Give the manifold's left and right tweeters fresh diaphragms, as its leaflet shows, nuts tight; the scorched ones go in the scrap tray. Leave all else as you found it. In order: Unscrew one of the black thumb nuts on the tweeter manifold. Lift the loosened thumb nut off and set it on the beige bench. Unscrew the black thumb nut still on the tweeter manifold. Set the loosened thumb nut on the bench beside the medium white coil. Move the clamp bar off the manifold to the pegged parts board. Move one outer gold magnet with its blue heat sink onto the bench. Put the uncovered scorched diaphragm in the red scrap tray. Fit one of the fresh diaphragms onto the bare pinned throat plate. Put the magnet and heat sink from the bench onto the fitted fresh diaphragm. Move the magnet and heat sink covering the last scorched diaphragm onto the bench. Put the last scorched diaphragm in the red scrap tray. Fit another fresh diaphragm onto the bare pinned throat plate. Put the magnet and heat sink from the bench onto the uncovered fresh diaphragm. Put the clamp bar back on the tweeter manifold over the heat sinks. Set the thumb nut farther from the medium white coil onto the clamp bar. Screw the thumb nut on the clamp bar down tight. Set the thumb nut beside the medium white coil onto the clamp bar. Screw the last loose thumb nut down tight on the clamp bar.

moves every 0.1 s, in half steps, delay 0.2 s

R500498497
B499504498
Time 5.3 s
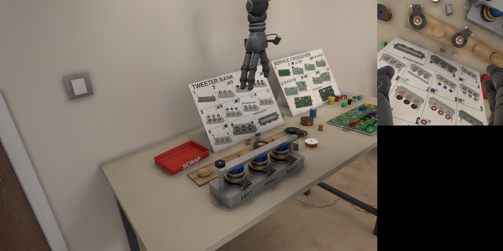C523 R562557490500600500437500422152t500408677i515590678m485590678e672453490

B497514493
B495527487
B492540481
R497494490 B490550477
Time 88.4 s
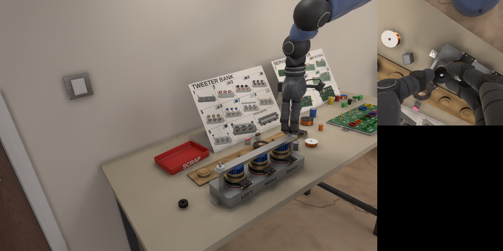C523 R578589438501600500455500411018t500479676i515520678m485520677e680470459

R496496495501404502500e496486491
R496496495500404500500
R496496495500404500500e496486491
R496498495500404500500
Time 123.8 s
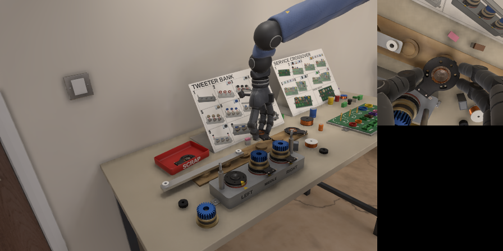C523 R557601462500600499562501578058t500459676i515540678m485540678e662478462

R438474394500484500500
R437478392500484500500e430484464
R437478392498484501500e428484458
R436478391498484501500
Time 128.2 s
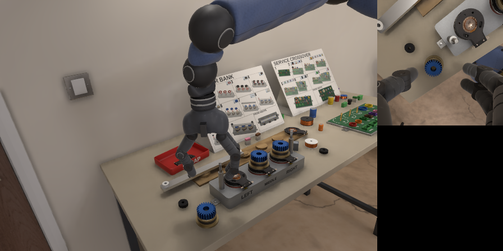C523 R501591382501600499594499467076t500450676i515548678m485549678e597488428

R493558487502574499500e477548502
R498544494502550499500e488514494
R499524496501526502500e496498495
Re500500500
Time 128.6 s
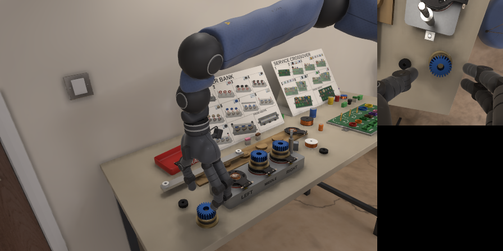C523 R498604378501600500558499419076t500450676i515548678m485549678e592497428

hold
R502498499500500500500
hold
hold
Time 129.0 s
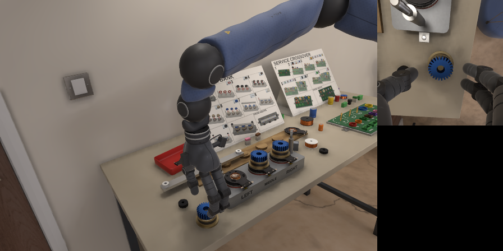C523 R498606378500600500552500415076t500450676i515548678m485549678e592496428

hold
R498528497t500505500i500495500m500495500e496494491
R498554497500502500500e490502490
R500554497t500505500i500495500m500495500e489520498
R500538497i500498500m500498500e494524505
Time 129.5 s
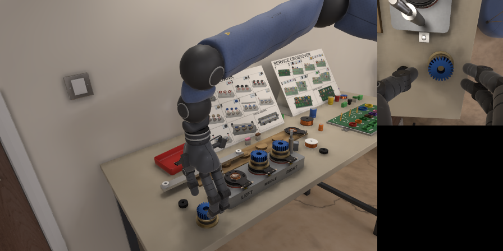C523 R498608378500600500552500415075t500451676i515548678m485548678e592495427

R500520500t500505500i500496500m500496500
Rt500502500i500499500m500498500
R500498497t500499500m500499500
Rt500498500
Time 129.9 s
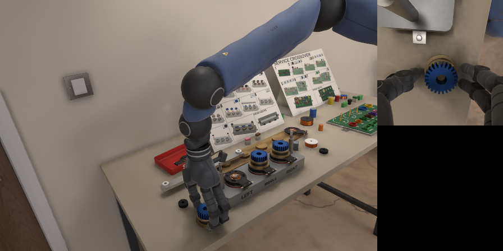C523 R498617378500600500551500414063t500457677i515542678m485543678e590499427

hold
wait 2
R502500499
hold
hold
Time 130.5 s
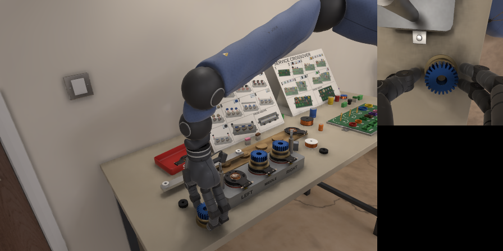C523 R498617378500600500551500414064t500456677i515542678m485542678e590499427

hold
Rt500508500i500492500m500491500
Rt500512500i500488500m500488500
Rt500512500i500488500m500488500
Rt500504499i500497499m500497499
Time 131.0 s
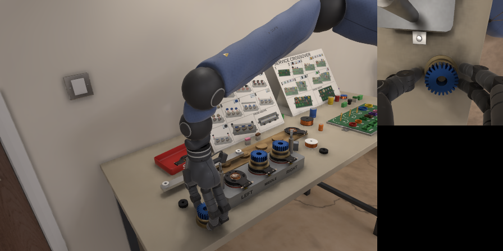C523 R498618378500600500551500414057t500460677i515539678m485539678e590499427

R499498498t500515495i500489497m500488496
Rt500530489i500478493m500477493
Rt500538484i500470490m500470490
Rm500470490
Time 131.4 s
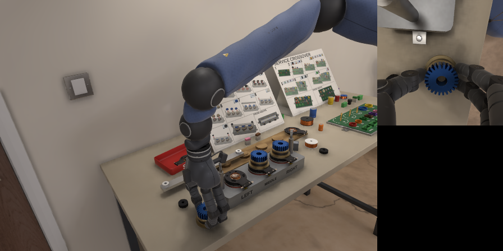C523 R498618378500600500551500414044t500466676i515534678m485533678e590499427

R500490497t500538483i500468489m500468489
R500478497
R500462497
R500448497e509466491
R502452499e508460487
